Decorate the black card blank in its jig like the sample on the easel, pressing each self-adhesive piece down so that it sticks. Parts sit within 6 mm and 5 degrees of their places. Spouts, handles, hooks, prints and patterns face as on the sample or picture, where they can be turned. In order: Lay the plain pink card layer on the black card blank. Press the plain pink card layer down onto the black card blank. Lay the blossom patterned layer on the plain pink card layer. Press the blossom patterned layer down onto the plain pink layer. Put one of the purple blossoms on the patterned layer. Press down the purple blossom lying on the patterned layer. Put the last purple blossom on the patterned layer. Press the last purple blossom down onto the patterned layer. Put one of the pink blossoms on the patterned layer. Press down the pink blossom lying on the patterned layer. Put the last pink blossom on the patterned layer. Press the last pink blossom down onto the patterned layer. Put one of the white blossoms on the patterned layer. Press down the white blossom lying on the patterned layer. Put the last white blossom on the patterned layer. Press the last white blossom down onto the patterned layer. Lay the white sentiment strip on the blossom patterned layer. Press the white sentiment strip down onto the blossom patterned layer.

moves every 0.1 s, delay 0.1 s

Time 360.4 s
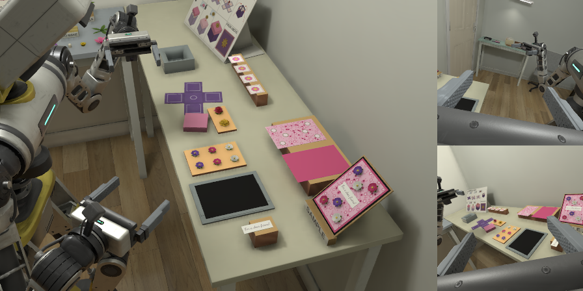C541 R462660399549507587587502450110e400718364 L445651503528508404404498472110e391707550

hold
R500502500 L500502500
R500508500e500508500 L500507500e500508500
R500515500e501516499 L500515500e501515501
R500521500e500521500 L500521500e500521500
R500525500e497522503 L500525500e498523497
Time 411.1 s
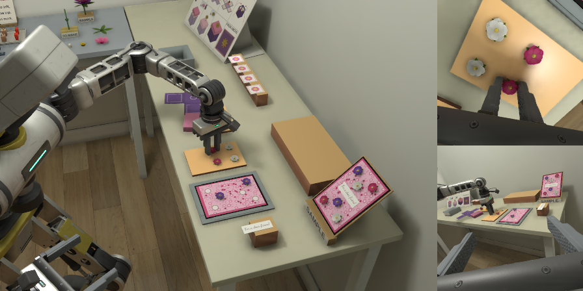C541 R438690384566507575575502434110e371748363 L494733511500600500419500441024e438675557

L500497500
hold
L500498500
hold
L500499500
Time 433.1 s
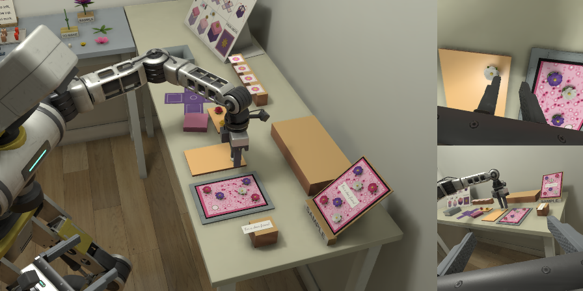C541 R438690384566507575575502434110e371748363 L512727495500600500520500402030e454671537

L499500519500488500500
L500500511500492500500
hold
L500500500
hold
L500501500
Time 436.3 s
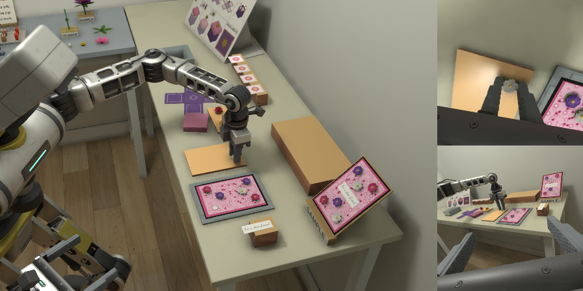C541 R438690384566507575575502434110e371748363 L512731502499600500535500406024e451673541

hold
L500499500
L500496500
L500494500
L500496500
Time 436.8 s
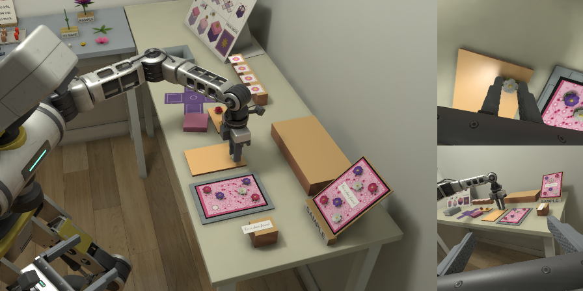C541 R438690384566507575575502434110e371748363 L512730502500600500535500406024e451673541

hold
hold
L498496492500498500500
L495492482500496500500e503493494
L491492469500494500500e505492490
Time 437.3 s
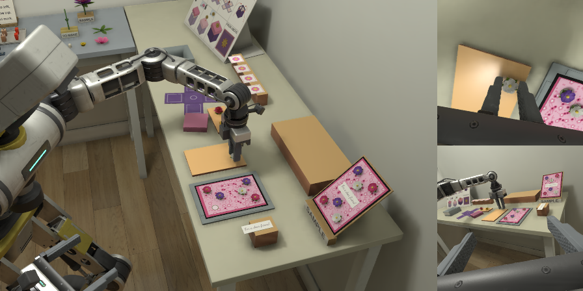C541 R438690385566507575575502434110e371748363 L511728500500600500537500407024e452672541

L487495458500492500500e508493485
L486497452500490500500
L485499451500490500500
L485500451500490500500
L485500451500490500500
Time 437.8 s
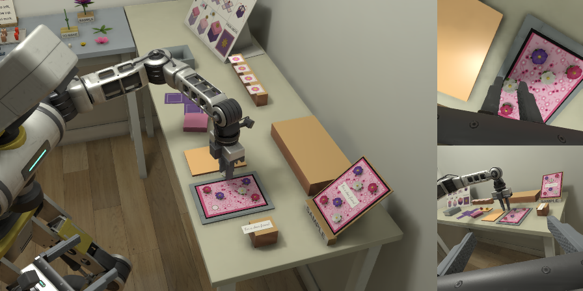C541 R438690384566507575575502434110e371748363 L504726476500600501552500414024e456669532

L486500452500490500500
L487501455499491500500
L491506468499494500500
L495512482500496500500
L498512493
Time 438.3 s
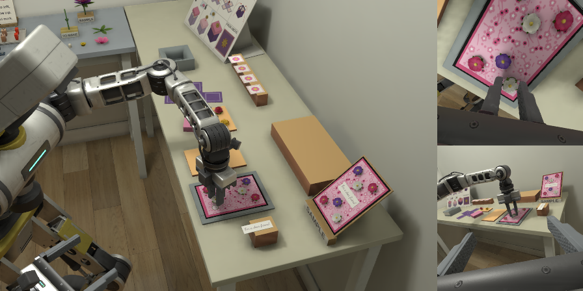C541 R438690384566507575575502434110e371748363 L497728454500600500564500423024e461669517

L499509498500500500510
L500505500499500500506
hold
L500499500500500500500
L500499500
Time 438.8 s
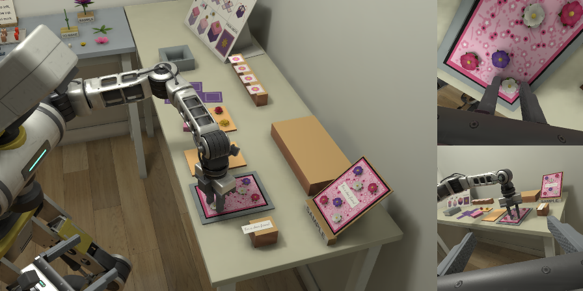C541 R438690384566507575575502434110e371748363 L497731453500600500565500424030e462671516

hold
hold
hold
L500495500
L501490499
L506492493
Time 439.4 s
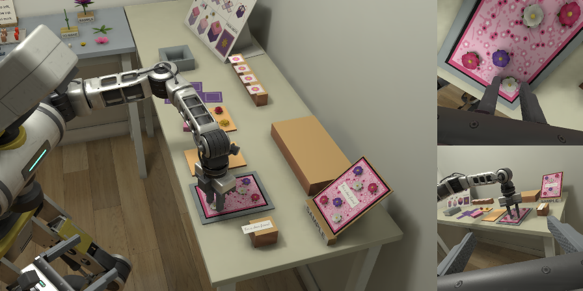C541 R438690384566507575575502434110e371748363 L497730453500600500565500424030e462670516

L510498487
L508504490
L503507496
L500508500
L500507500
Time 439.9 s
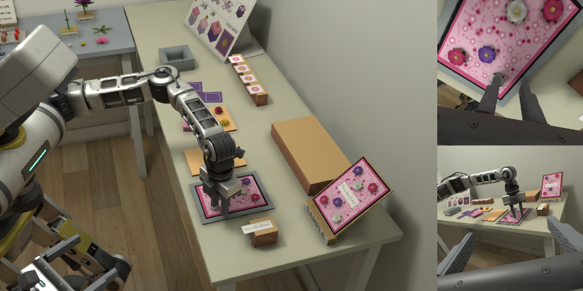C541 R438690385566507575575502434110e371748363 L500730449500600500565500424030e463670511

hold
hold
L500497500502502497500
L500488500504504493500
L501479498505505489500
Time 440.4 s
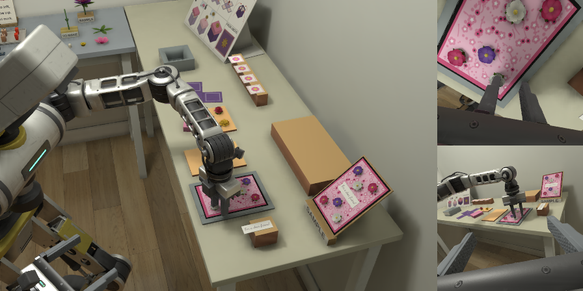C541 R438690384566507575575503434110e371748363 L500729449503600503563500423030e463670510

L503476495506506488500
L506480490507507487500
L508486486508507486500e498484481
L510491484508507486500e498487478
L511494482507507486500
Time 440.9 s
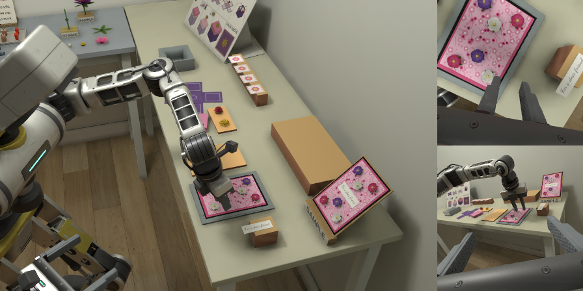C541 R438690384566507575575502434110e371748363 L503719444528595513553496415030e462661505

L511496481507507487500
L511495481507507487500
L511495481508507486500
L511495481508507486500
L511496481507508486500
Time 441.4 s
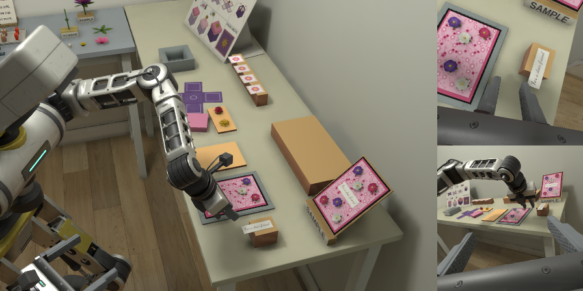C541 R438690385566507575575502434110e371748363 L509716434553582521540497408030e460658492

L511496482507507486500
L510496484506506488500
L508497487505505490500
L505498493503503494500
hold
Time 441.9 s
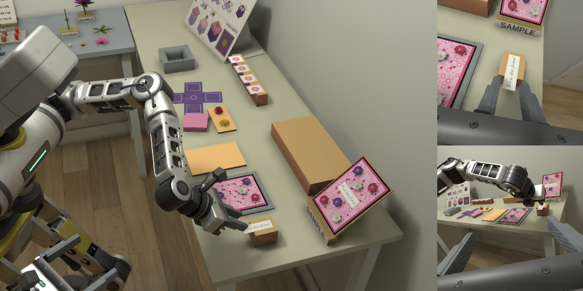C541 R438690384566507575575502434110e371748363 L514714426572566522529500404030e458658481

hold
hold
L503505501
L507509502
L509511503500501501500
L508510503
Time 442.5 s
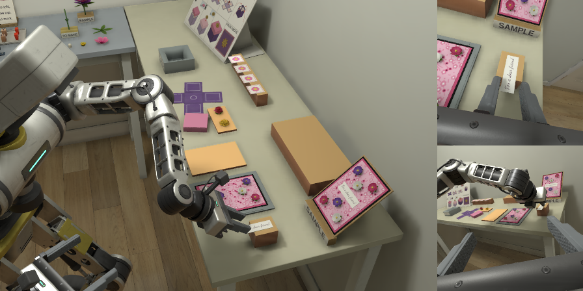C541 R438690384566507575575502434110e371748363 L516717426572566522528500404030e459660481

L506510503
L505509502
hold
hold
hold
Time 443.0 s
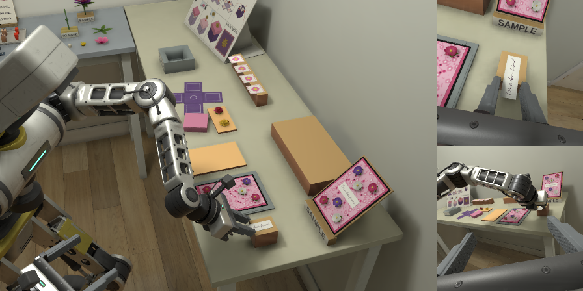C541 R438690384566507575575502434110e371748363 L519721427572566521528500404030e459663481

L500500500500500500497
L500500500500500500496
hold
L500501500500500500497
hold
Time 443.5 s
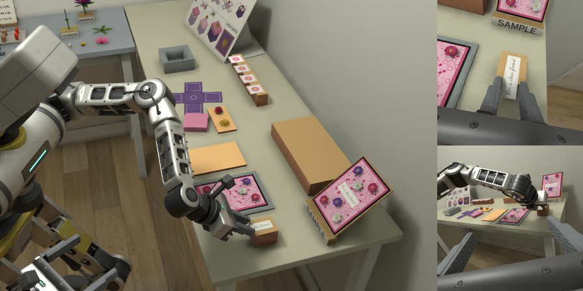C541 R438690384566507575575502434110e371748363 L519721427572566521528500404023e459662481

L500500500500500500497
hold
hold
L500500500500500500496
L500500500500500500509
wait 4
L500498500
L500496500
L500494500
